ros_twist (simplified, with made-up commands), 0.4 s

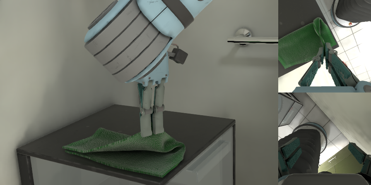R 266 -212 769, 0 0 -100, 0 -100 0, 120. L 274 368 969, -1 0 -100, -97 -26 1, 3. Camera -444 526 1227, 95 -19 -25, -21 -98 -6

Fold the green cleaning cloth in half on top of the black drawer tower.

right_twist: {linear: {x: 0.000, y: 0.000, z: 0.000}, angular: {x: 0.00, y: 0.00, z: 0.00}}
right_gripper: {position: 0.120}
left_twist: {linear: {x: -0.024, y: 0.013, z: -0.041}, angular: {x: -0.08, y: -0.12, z: 0.00}}
left_gripper: {position: 0.000}
